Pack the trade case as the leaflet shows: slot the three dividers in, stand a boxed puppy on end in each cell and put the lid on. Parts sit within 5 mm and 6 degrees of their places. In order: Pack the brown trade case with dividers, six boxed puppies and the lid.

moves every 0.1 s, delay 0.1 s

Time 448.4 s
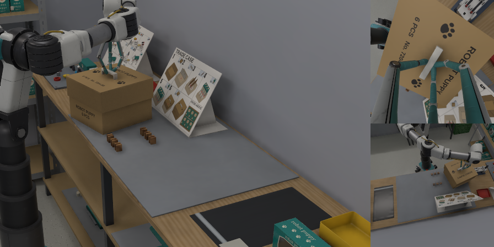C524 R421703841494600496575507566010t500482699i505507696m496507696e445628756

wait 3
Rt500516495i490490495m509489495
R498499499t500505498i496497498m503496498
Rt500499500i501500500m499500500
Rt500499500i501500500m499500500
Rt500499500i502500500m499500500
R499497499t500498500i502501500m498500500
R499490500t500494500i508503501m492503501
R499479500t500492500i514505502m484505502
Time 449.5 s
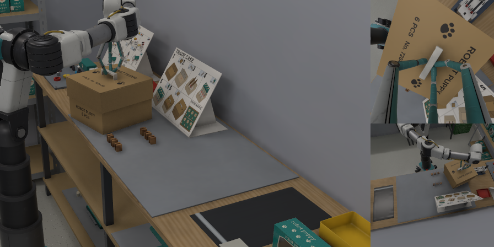C524 R421703841494600496575507566017t500478699i508509696m493509696e445628756

R498462500t500496500i512504502m486504502
R498448499t500500501i507502502m492502502
R498438499t500502500i503500501
R499437499t500501500
R498446499499500500500i501500500
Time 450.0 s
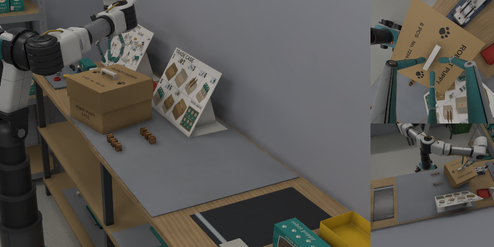C524 R421686841494600496575507566039t500474699i522513699m478513699e444621756

R498459499
R498476500
R499488500
hold
R498498499m499500500
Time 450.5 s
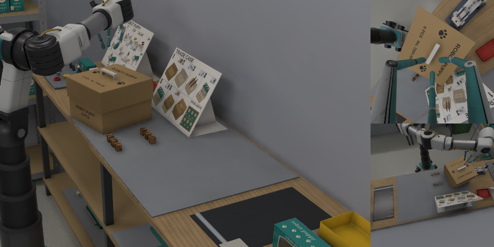C524 R421673841494600496575507566039t500474699i523513699m478513699e441613756

hold
hold
hold
hold
hold
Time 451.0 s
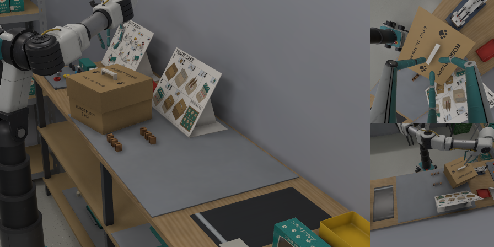C524 R421673841494600496575507566040t500474699i523513699m477513699e441613756

hold
hold
hold
hold
hold
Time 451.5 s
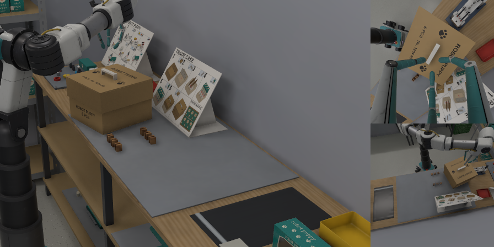C524 R421673841494600496575507566040t500474699i523513699m477513699e441613756

done
